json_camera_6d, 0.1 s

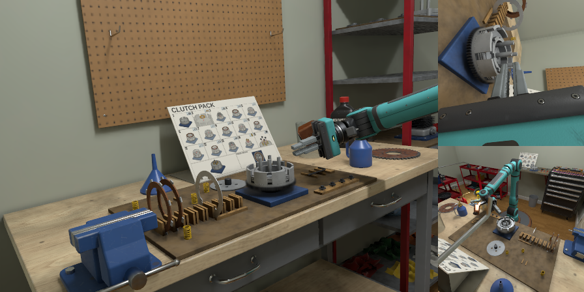R 224 11 1055, -92 35 -18, -30 -92 -25, 8. Camera 361, -8 -98 -19
{"arm": {"position": [0.224, 0.011, 1.055], "rotation": [0.249, 0.172, -0.953, -0.302, -0.921, -0.245], "gripper": 0.008}}

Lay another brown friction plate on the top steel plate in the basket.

{"arm": {"position": [0.193, -0.005, 1.026], "rotation": [0.390, 0.275, -0.879, -0.357, -0.835, -0.419], "gripper": 0.021}}
